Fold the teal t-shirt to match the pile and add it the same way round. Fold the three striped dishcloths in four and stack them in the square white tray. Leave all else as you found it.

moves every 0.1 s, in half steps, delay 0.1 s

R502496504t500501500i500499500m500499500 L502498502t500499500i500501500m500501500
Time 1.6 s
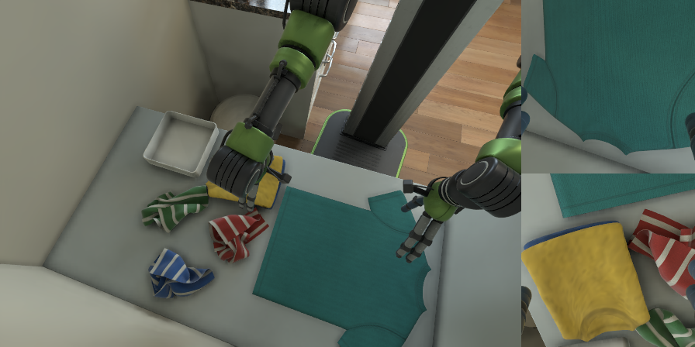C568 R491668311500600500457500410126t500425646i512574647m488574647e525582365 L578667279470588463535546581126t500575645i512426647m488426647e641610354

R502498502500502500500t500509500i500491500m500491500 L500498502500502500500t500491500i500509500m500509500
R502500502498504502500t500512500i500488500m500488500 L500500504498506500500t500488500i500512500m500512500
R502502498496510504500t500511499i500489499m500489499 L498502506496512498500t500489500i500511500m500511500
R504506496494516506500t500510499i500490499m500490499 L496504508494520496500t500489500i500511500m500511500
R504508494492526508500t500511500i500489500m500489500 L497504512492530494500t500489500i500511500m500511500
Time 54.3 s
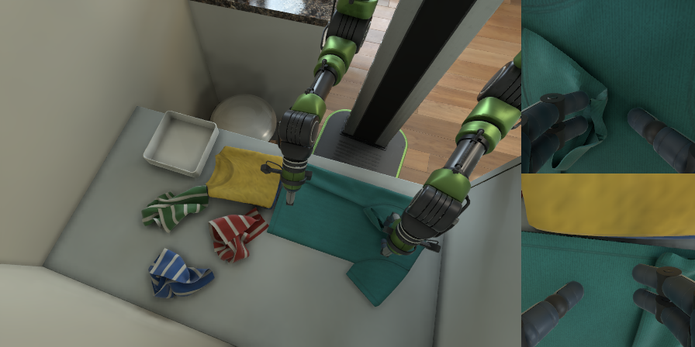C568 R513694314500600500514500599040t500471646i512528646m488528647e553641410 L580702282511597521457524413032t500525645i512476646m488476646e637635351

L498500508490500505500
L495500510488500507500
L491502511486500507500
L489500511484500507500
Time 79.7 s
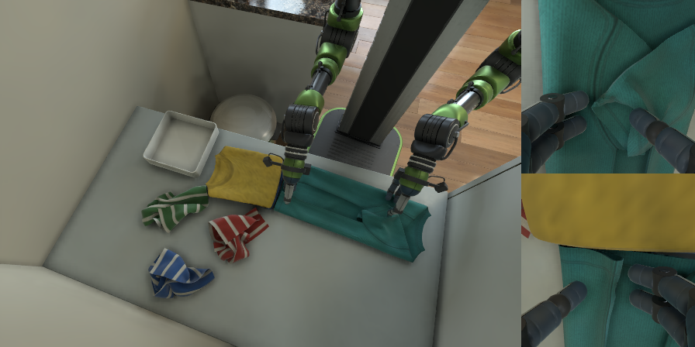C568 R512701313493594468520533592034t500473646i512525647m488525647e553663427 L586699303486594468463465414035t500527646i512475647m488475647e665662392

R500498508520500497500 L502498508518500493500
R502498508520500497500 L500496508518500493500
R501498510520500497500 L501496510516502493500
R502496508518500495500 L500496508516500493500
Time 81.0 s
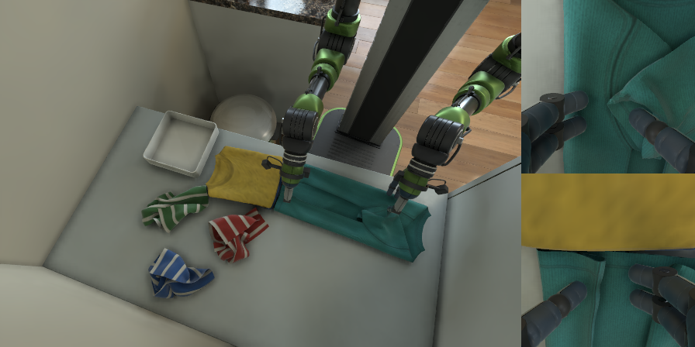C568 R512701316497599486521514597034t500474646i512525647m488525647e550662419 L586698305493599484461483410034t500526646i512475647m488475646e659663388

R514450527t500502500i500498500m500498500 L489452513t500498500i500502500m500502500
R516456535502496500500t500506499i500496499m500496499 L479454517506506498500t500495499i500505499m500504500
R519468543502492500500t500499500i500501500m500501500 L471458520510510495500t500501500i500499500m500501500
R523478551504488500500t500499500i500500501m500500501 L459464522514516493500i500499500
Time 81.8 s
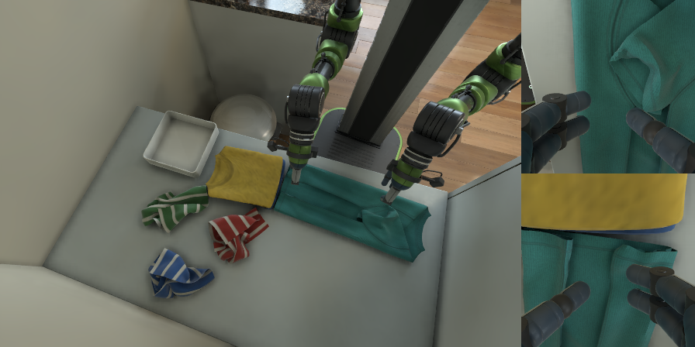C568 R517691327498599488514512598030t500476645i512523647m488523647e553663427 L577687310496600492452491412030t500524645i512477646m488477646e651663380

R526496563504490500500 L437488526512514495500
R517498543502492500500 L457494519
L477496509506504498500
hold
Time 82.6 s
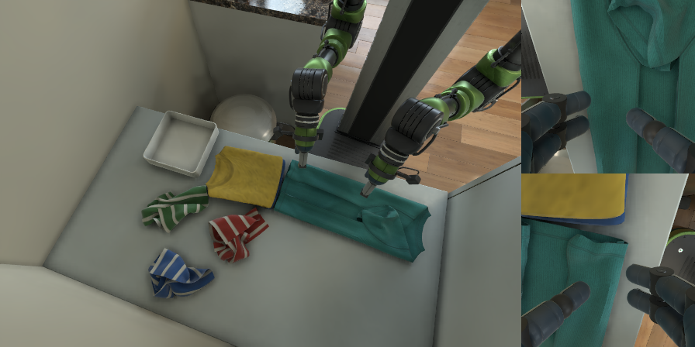C568 R521691338499599490507510599030t500476645i512523647m488523647e558663437 L566685314500600500445500416030t500524645i512477646m488477646e641662374

R504498504 B502500500
R506498508 B504500500
R507500512 B506500500
R509500516 B507500500
R511498521 B509500500
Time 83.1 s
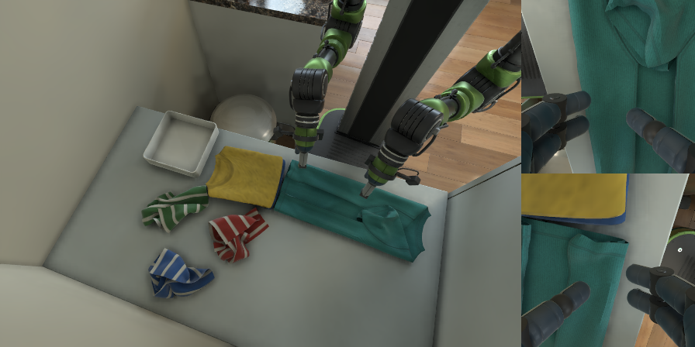C568 R521691338499599490507511599030t500476645i512523647m488523647e557663436 L566685313500600500445500416030t500524645i512477646m488477646e641662373

R514498527 B511500500
R514498531 B513500500
R516500533 B514500500
R516500535 B515500500
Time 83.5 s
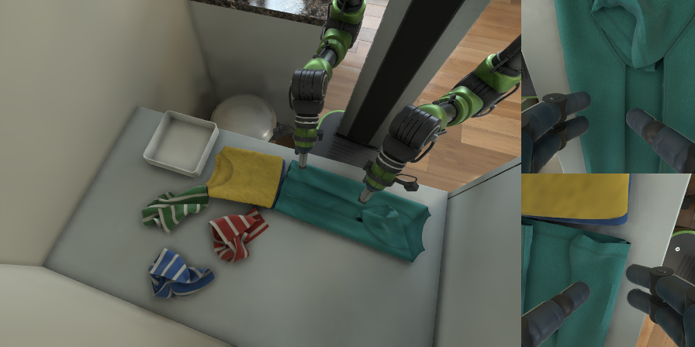C568 R521691337499599489507511599030t500476645i512523647m488523647e557662436 L564684310500600500445500416030t500524645i512477646m488477646e639662369

R518500537 B516500500
R520498541 B516500500
R520498541 B517500500
R521498543 B517500500
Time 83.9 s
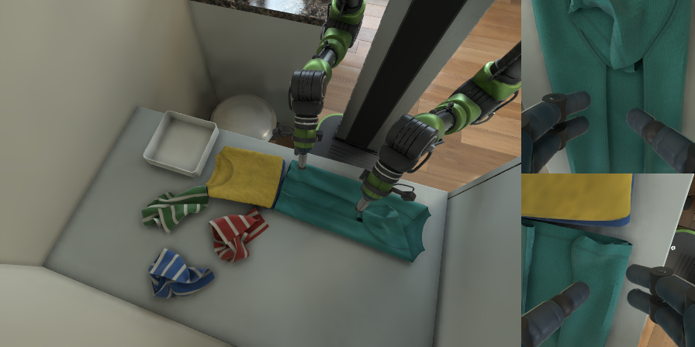C568 R521691337499599489507511599030t500476645i512523647m488523647e557661436 L561685304500600500445500416030t500524645i512477646m488477646e636662363

R521500543 B517500500
R520500541 B517500500
R520500541 B517500501
R520498539 B516500501
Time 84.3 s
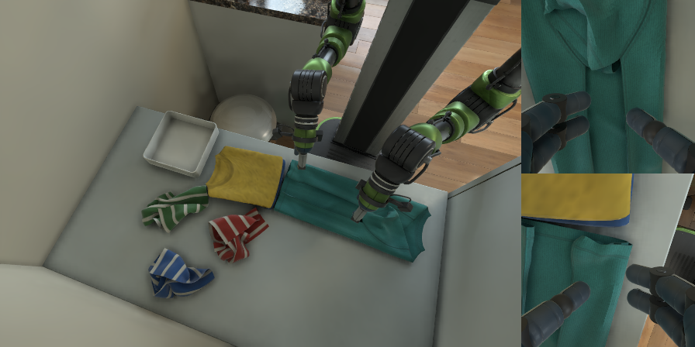C568 R521691337499599489507511599030t500476645i512523647m488523647e557659437 L558685297500600500445500416030t500524645i512477646m488477646e633662357

R518498537 B514500500
R518498537 B513500500
R516498533 B512500500
R516500529 B511500500
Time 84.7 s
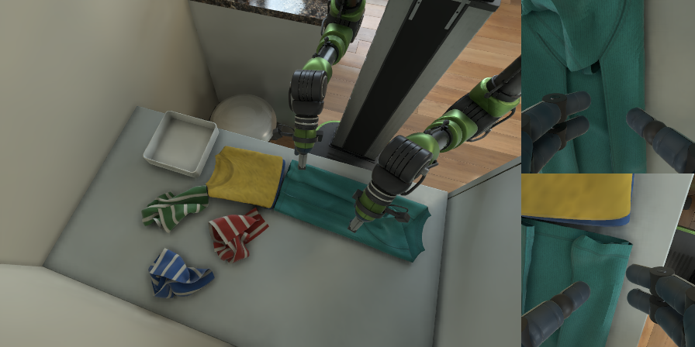C568 R521691337499599489507511599030t500476645i512523647m488523647e557657437 L555685292500600500445500416030t500524645i512477646m488477646e631662352

R513500525 B510500500
R511500521 B508500500
R509498516 B506500500
R507498512
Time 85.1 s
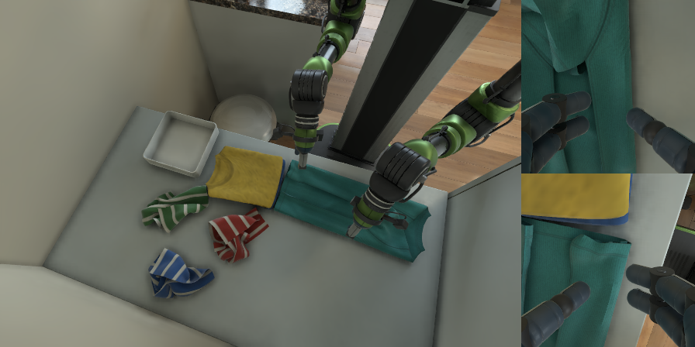C568 R521691337499599490507511599030t500476645i512523647m488523647e557655438 L554685288500600500445500416030t500524645i512477646m488477646e629662348

R504498508
hold
hold
hold
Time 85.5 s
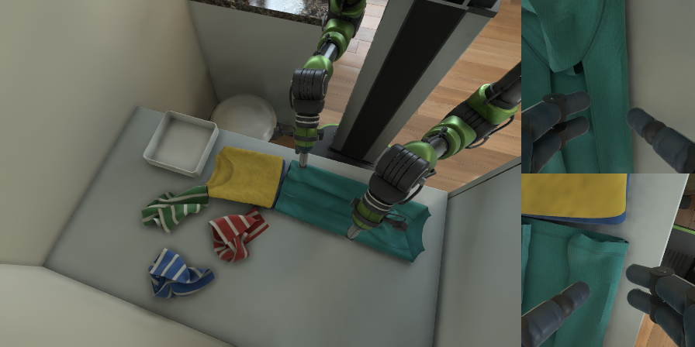C568 R522691338499599489507511599030t500476645i512523647m488523647e558655439 L553684287500600500445500416030t500524645i512477646m488477646e629662347

hold
L486502505
L471504512502502498500
L445506519504506498500
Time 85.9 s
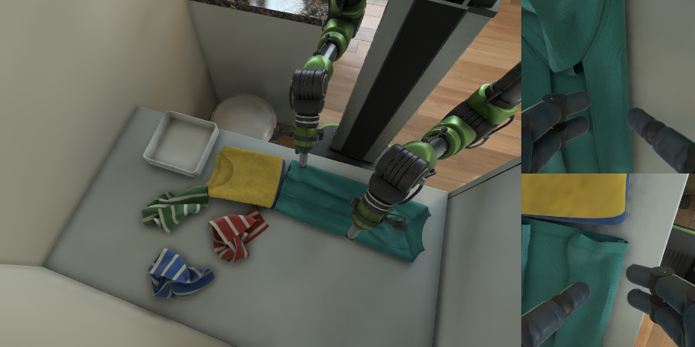C568 R522691338499599490507510599030t500476645i512523647m488523647e558655439 L553685287500600500445500416030t500524645i512477646m488477646e629662347

L423508524506508496500
L410510529506508496500
L402512530506508496500
L402512532506508496500
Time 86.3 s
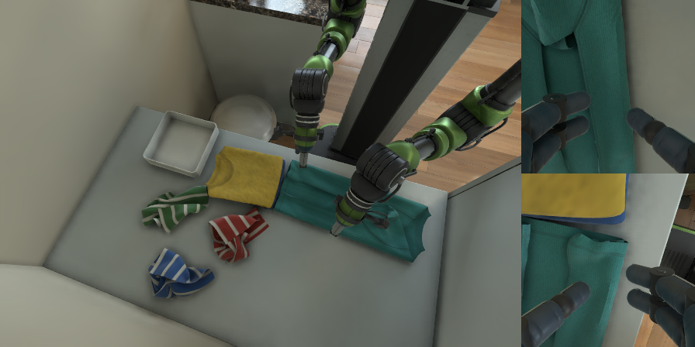C568 R522691338499599490507510599030t500476645i512523647m488523647e558655439 L543686291502600503443504418030t500524645i512477646m488477646e622660344

L402512532508510496500
L402512532508510496500
L402512532508510496500
L400512532506508496500
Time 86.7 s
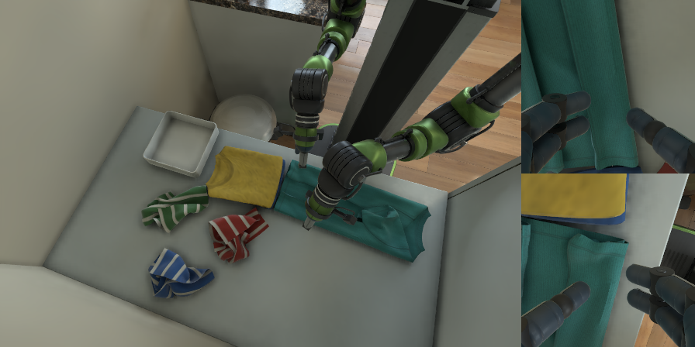C568 R522691338499599490507510599030t500476645i512523647m488523647e558655439 L528688295506600506439509421030t500524645i512477646m488477646e610656341

L404510530506508498500
L417508527506506498500
L435506522504506498500
L461504514
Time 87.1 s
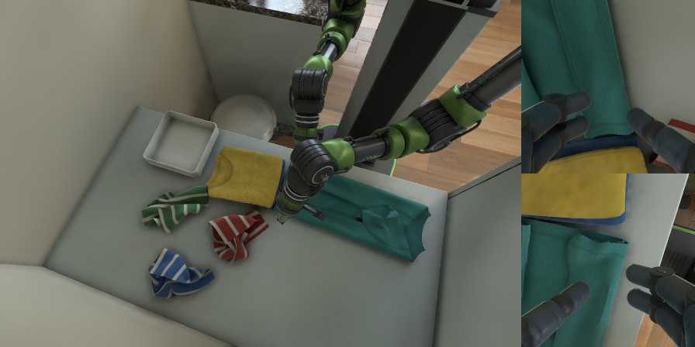C568 R521691338499599490507510599030t500476645i512523647m488523647e558655439 L513690300509599510436513424030t500524645i512477646m488477646e598650339

L480502507
hold
L500500502500500502500
hold
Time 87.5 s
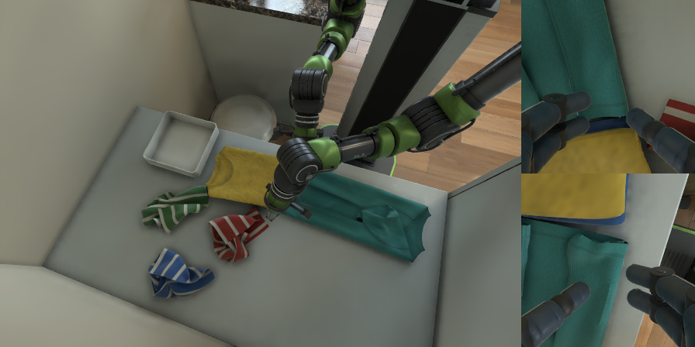C568 R521691338499599490507511599030t500476645i512523647m488523647e558655439 L507691301510599510435514426030t500524645i512477646m488477646e593648338

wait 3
L504498500
hold
hold
L504498500
hold
hold
R502504502 L504504502
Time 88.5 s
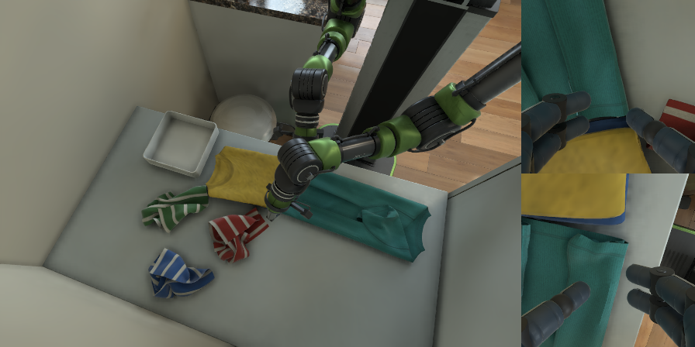C568 R522691338499599490507511599030t500476645i512523647m488523647e558655439 L507691301509599510435514426030t500524645i512477646m488477646e594648338

R502516502e500518500 L502516502e500518500
R502534502e500536500 L502534502e500536500
R502548502e500552498 L502546502e498550498
R502548500e498552498 L502546500e498550498
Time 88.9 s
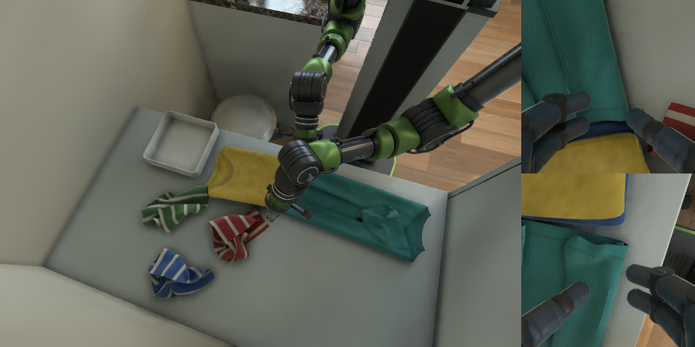C568 R522694338499599490507511599030t500476645i512523647m488523647e558656439 L508694302509599510435514426030t500524645i512477646m488477646e594650338

R502534500e498540498 L502534500e498538498
hold
hold
hold
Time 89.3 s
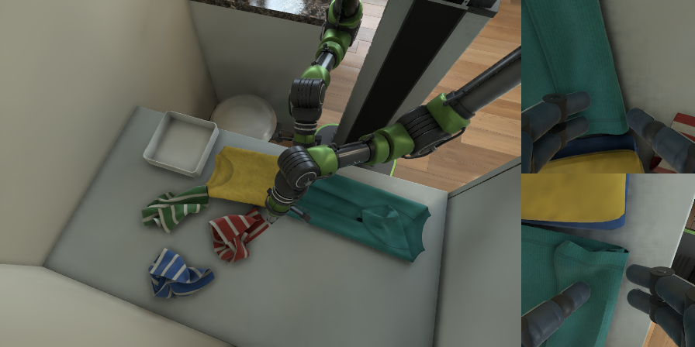C568 R521699338499599490507510599030t500476645i512523647m488523647e558663439 L507700301509599510435514426030t500524645i512477646m488477646e594656338

hold
R502506500 L502504500
R502510500 L504510500
R502514500 L504514500
R502516500 L504516500
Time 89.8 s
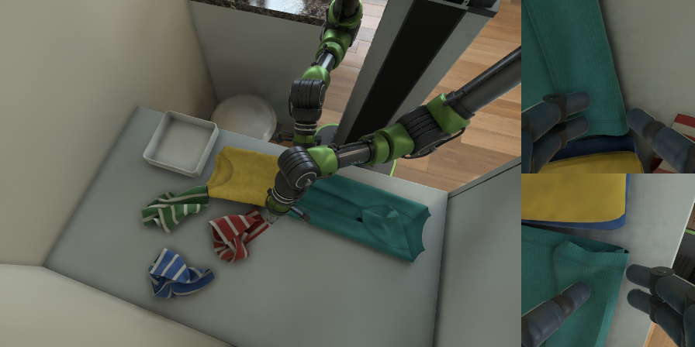C568 R521700338499599489507511599030t500476645i512523647m488523647e558663439 L507700301509599510435514426030t500524645i512477646m488477646e594657338

R502516500 L504516500
R500516500 L504514500
R500516500 L504514500
R500516500 L504514500
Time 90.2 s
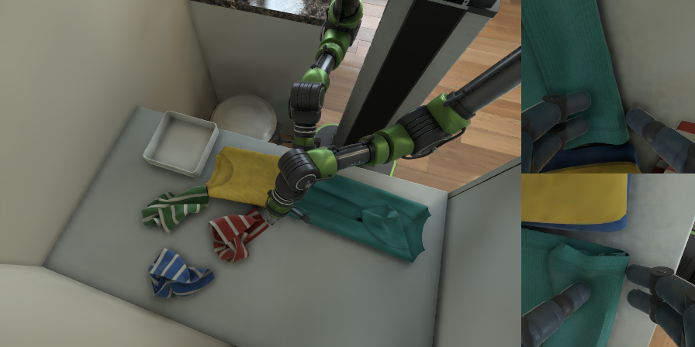C568 R521703338499599490507510599030t500476645i512523647m488523647e558663439 L508703301509599510435514426030t500524645i512477646m488477646e594657339

R502512500
hold
Lt500501501
hold
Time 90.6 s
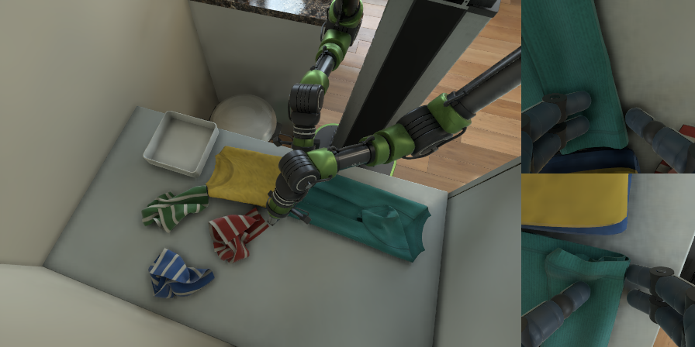C568 R521704338499599490507510599029t500476645i512523647m488523647e558663439 L508704301509599510435513426029t500523645i512477646m488477646e595657339

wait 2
Rt500505499i500495499m500495499 L504506502t500497499i500503499m500503499
R502504498t500511496i500490497m500490497 Lt500492497i500507498m500507498
Rt500515495i500487496m500487496 Lt500486495i500511497m500511497
Rt500510497i500491498m500491498 L504504504
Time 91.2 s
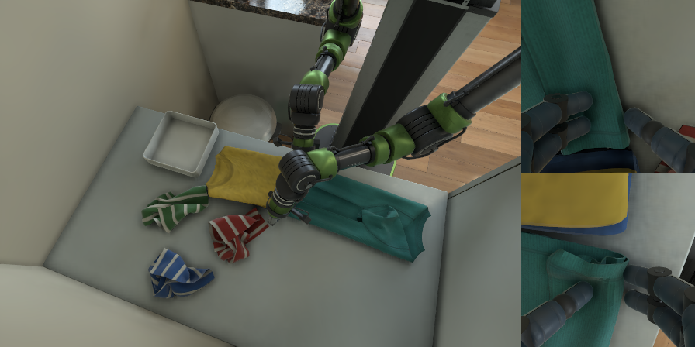C568 R521705338499599490507510599021t500481644i512519646m488519646e558663439 L508704301509599510435513425024t500520644i512480646m488480646e595657339

Rt500503500i500497500m500497500 Lt500498500i500503500m500503500
Rt500498502m500501501 Lt500503502m500500501
R502498500t500496502i500503501m500503501 Lt500505503i500498501m500498501
Rt500493503i500506502m500506502 Li500498501m500498501
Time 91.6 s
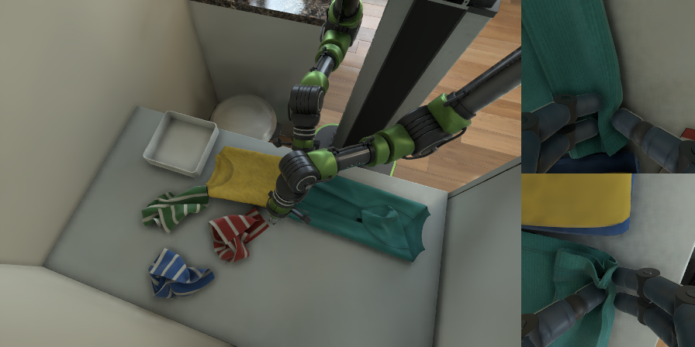C568 R521705338499599490507510599006t500489642i512512644m488511644e558663439 L508705301509599510435514426010t500513642i512486644m488486644e595657339

Rt500492503i500507502m500507502 Lt500503502i500497502m500498502
Rt500495503i500504502m500504502 Lt500502501i500499501m500499501
R502500500t500496502 L504502502t500499500i500501500m500501500
R502502498t500498501i500502501m500502501 Lt500497499i500503499m500503499
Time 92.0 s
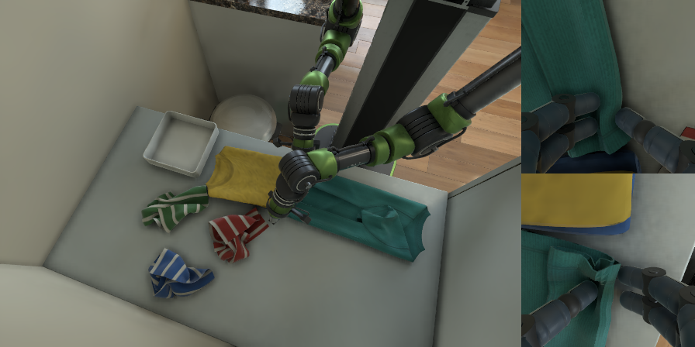C568 R521705337499599489507511599018t500482645i512517646m488517646e558663439 L508705301509599510435514426013t500515644i512485645m488485645e595657339

Rt500507498i500495499m500495499 Lt500493497i500506498m500506498
Rt500514495i500490497m500490497 L504502504t500491497i500508498m500508498
Rt500516494i500488496m500488496
Rt500509497i500493498m500493498 Lt500496499m500504499
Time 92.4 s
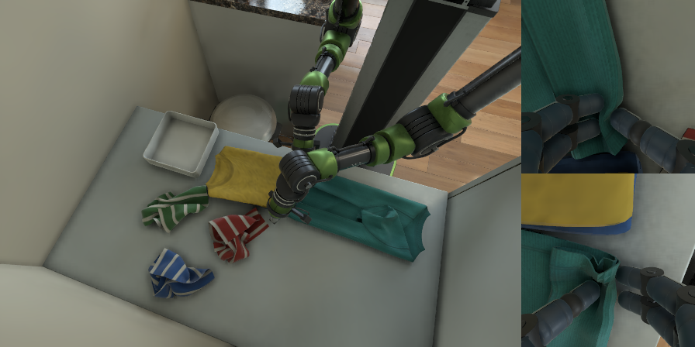C568 R521705337499599489507511599009t500487644i512513645m488513645e557664439 L508705301509599510435514426003t500509641i512489644m488489644e595657339

R502500500t500502500i500498500m500498500 Lt500500501i500501500m500502500
Rt500500501i500499500m500499500 Lt500501502i500500501m500501501
Rt500498501i500500501m500500501
R502500498t500498503i500500502m500500502 L504502502t500497499i500503500m500503500
R502502496t500499503i500499502m500499502 L506504504t500487494i500511496m500511496
R502502494t500500502i500497501m500497501 L506506506t500478487i500518491m500519491
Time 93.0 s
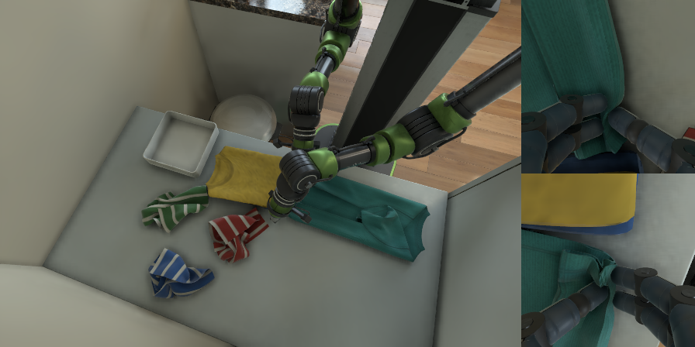C568 R521705337499599489507511599002t500491644i512511646m488510646e557664438 L509705302509599510435514426001t500508643i512491645m488490645e595658339

Rt500502501i500495500m500495500 L506506506t500478487i500518491m500519491
Rt500503501i500494500m500494500
Rt500504500i500494499m500494499
Rt500499500i500493499m500493499
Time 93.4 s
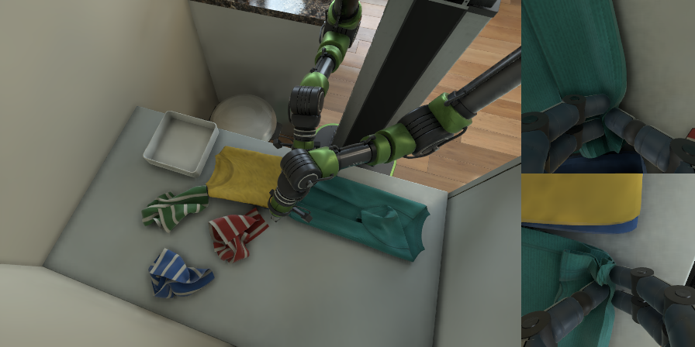C568 R521704336499599489507511599000t500492646i512509648m488509648e557664438 L509705302509599510435514425000t500506642i512493644m488492645e596658339

Rt500506497i500493497m500493497
Rt500517491i500484492m500485492
Rt500528484i500477488m500477488
R500506500t500530481i500475486m500475486
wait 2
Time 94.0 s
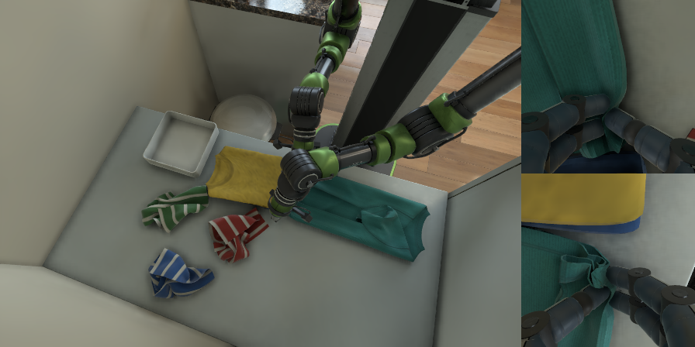C568 R521705336499599489507511599000t500493645i512507647m488507647e557664438 L509705302509599510435514425000t500506642i512493644m488492645e596658339

hold
R502498502 L504498502
R502492502 L504492502
R502482502 L504482502
R504472502 L504474500
R504466502 L504466500
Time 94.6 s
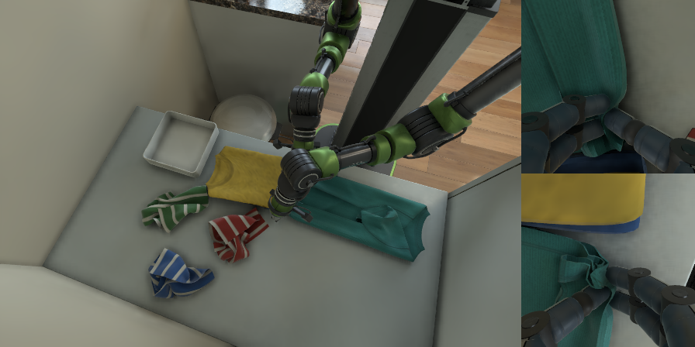C568 R521704336499599489507511599000t500493645i512507647m488507647e557664437 L509704302509599510435514425000t500505641i512493644m488492645e596658339

R504464502 L504464500m500519491
R504466500 L504464500
R504466500 L504466500
R504468500 L504468500
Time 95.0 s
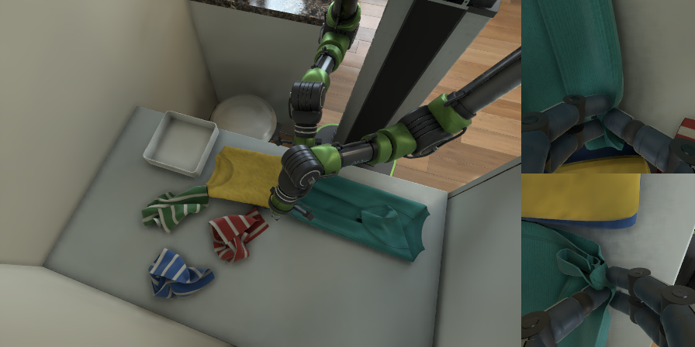C568 R521699336499599489507511599000t500493644i512507647m488507647e556665437 L510699302509599510435514425000t500505641i512493644m488492645e596658339

R504472500 L504472500
hold
L502488502
hold
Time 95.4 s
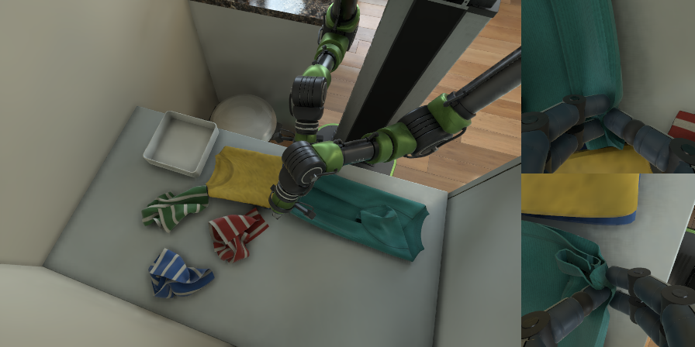C568 R522695336499599489507511599000t500493644i512507647m488507647e555665436 L510695302509599510435514426000t500505641i512493644m488492645e595657339

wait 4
R504498500
hold
hold
hold
R504496502 L502496500
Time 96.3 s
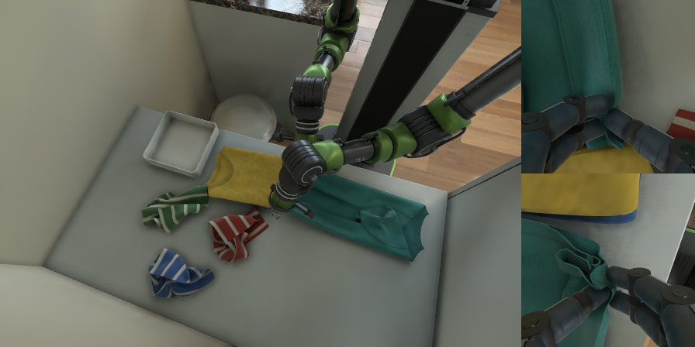C568 R522694336499599490507511599000t500493644i512507647m488507647e555665435 L510694302509599510435514426000t500505641i512493644m488492645e595657339

R504494502 L502494500
R502488502 L502488500
R502482504 L502482498498500502500
R500476504502498500500 L500474498
R498470506 L498468498496502504500
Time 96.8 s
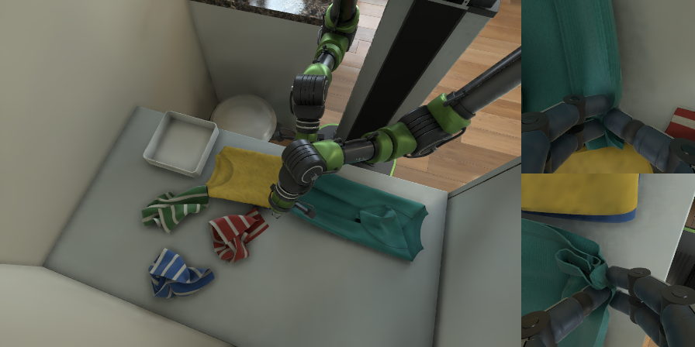C568 R522693336499599489507511599000t500493644i512507647m488507647e555665435 L510693302509599510435514426000t500505641i512493644m488492645e595657339

R494464506504498500500 L494462498
R492460506504498500500 L492460498496502504500
R488460507504498500500 L490460499496502504500
R486462509504496500500 L490462501494502504500
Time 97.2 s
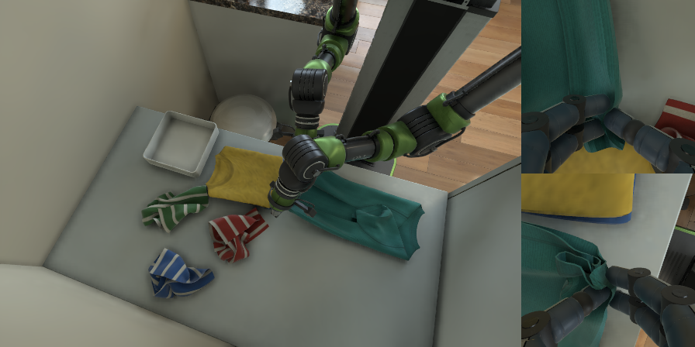C568 R521688337499600491506509599000t500493644i512507647m488507647e555666432 L509688301507599508434511426000t500505641i512493644m488492645e594657338

R484468509 L488468501494502504500
R482474509504496500500 L486474503494502504500
R479480509 L480480503494502506500
R473484510504496500500 L476482505492502506500
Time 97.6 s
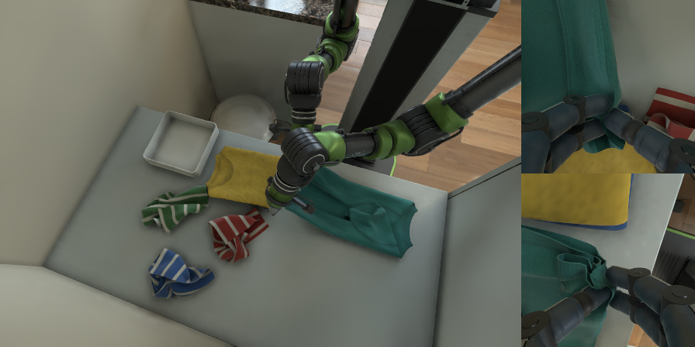C568 R519683338500600493504507600000t500493644i512507647m488507647e554668428 L507683301505600506433508426000t500505641i512493644m488492645e592656339

R465486510 L470486508492502506500
R459488512502496500500 L465486510492504506500
R453488513502496500500 L459488512492504508500
R449490515502496502500 L455488513492504508500
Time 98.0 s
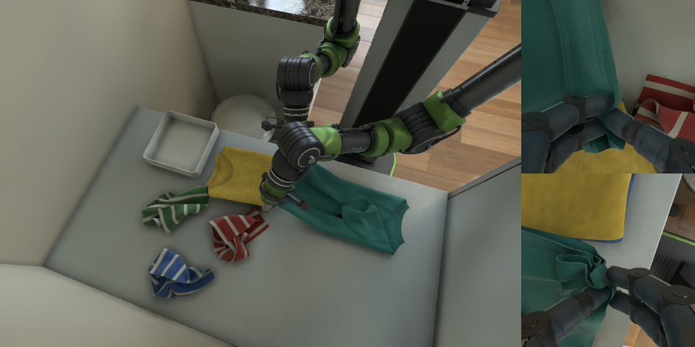C568 R513681339500600494502506600000t500493644i512507647m488507647e555669423 L502681302502600502432503427000t500505641i512493644m488492645e590654339

R447490515502496502500 L453490515492504508500
R445492515502496502500 L451492515492502508500
R445492515502496500500 L451492517492502508500
R443494513504496500500 L451492515492502508500
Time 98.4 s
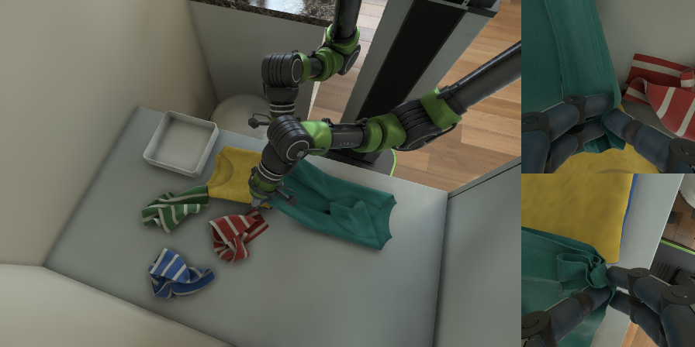C568 R505679341500600495500505600000t500493644i512507647m488507647e554670417 L494680304498600498430497428000t500505641i512493644m488492645e586652340

R445494513504496500500 L453494515490504509500
R447496513502496502500 L453496515492504508500
R451498513502496502500 L455498515492504508500
R453500513502496502500 L457502513492502508500
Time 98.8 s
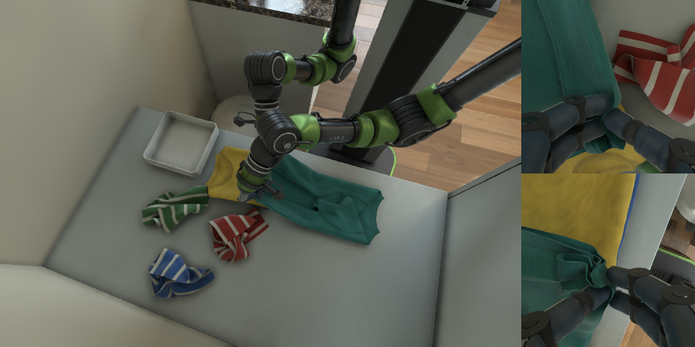C568 R496679343500600496498504600000t500493644i512507647m488507647e550671410 L486679306494600494430491430000t500505641i512493644m488492645e583649342

R453504513 L459504512492502508500
R455508513504498500500 L457506513492502508500
R453510513 L459510512492502508500
R455512511504498500500 L459512512492504508500
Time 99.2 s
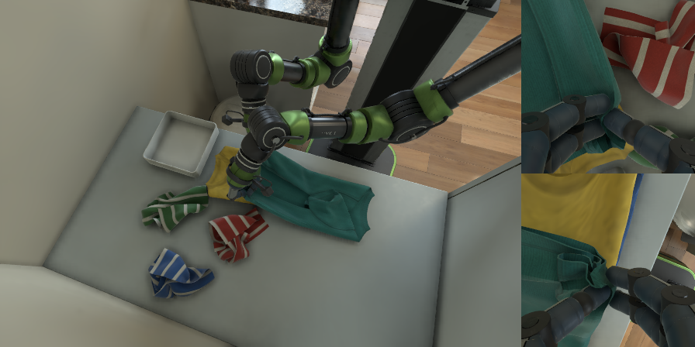C568 R488679345500600497496503600000t500493644i512507647m488507647e546672406 L479680308490599490429486431000t500505641i512493644m488492645e580647343

R455514511 L459514512
R457516511502496502500 L459516514494504506500
R457518511 L461518512492502508500
R459518510502496502500 L463518512492502508500
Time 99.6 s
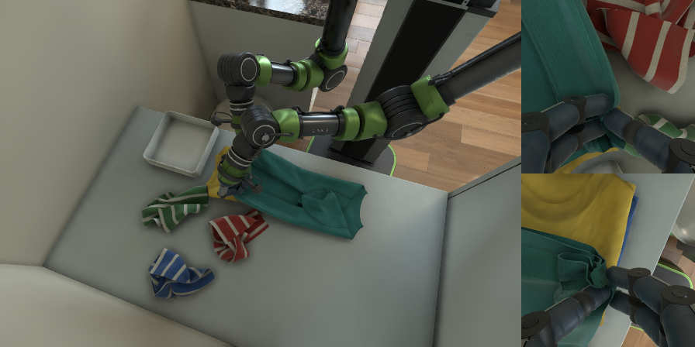C568 R481682347500600499495501600000t500493644i512507647m488507647e542672403 L472682310487598487429482433000t500505641i512493644m488492645e576644344

R463520510 L467520510492502508500
R465520510 L469520510494502506500
R465522510 L469522510494502506500
R466524508500498500500 L471524510494502506500
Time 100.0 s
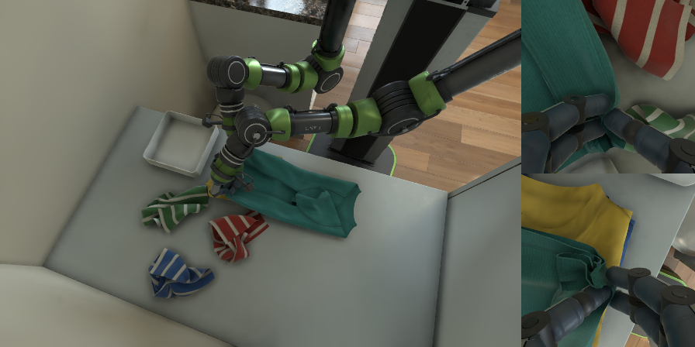C568 R474685348500600500494500600000t500493644i512507647m488507647e539672402 L466685311483597484429476434000t500505641i512493644m488492645e574642345

R468528508 L472528508494502506500
R470530508 L474530507496502506500
R474530506 L478530507496502506500
R478528505500498502500 L482528505
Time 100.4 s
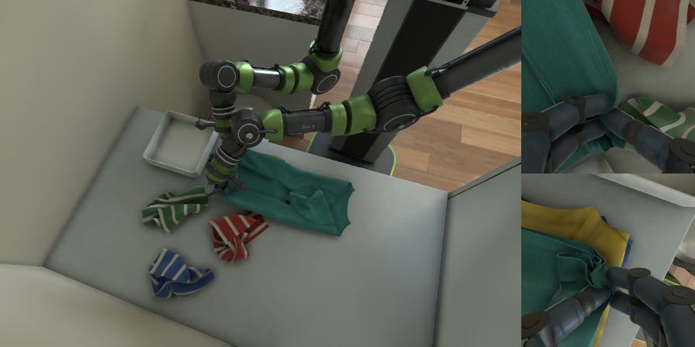C568 R469689349500600500493500600000t500493644i512507647m488507647e537672401 L461689312480596481429473435000t500505641i512493644m488492645e571639346

R482524505 L484524505496502504500
R488520505 L488520505
R492514502 L492516504
R496510502 L496510504498500502500
